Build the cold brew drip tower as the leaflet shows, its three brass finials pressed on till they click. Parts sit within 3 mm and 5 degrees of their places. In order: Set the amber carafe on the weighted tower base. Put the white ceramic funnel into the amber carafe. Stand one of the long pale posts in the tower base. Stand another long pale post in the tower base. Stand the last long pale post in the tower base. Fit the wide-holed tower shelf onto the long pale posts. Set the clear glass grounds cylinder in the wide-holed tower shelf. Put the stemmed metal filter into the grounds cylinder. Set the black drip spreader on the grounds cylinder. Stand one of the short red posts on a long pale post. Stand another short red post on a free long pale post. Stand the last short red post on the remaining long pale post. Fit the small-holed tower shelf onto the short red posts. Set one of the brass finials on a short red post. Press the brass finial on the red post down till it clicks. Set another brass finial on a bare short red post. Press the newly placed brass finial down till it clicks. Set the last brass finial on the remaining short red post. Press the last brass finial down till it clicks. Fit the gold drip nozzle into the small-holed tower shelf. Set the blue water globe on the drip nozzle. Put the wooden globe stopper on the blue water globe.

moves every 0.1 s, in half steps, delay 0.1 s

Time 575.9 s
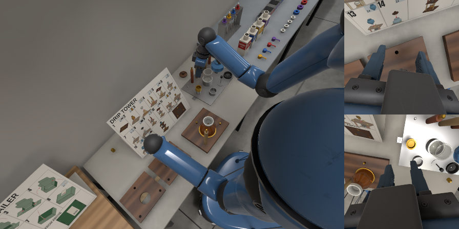C560 R515690422487599504534501594034e578656367 L459716327488594532594500535061e531662262

R496504605501506499500
R496508605501506501500
R496512602501506501500
R497518595501506501500
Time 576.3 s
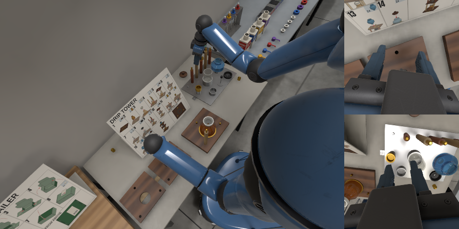C560 R515692442487599505538501592034e573650377 L459716327488594532594500535061e531662262

R498528582
R498540552501502499500
R497548524501502499500
R499552507
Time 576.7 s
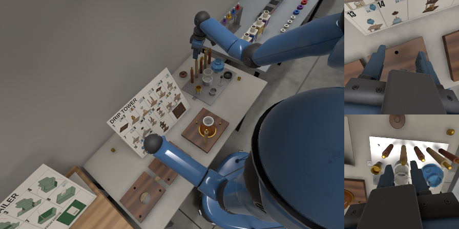C560 R514699457488599505541501591034e569641389 L459716328488594532594500535061e531662262

R500554500
R499556499
R499554499
R500548500
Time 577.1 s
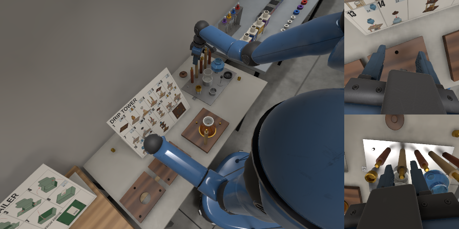C560 R514713458488599505541500591034e568639391 L459716327488594532594500535061e531662262

R500540500
R501520499
R500504497
hold
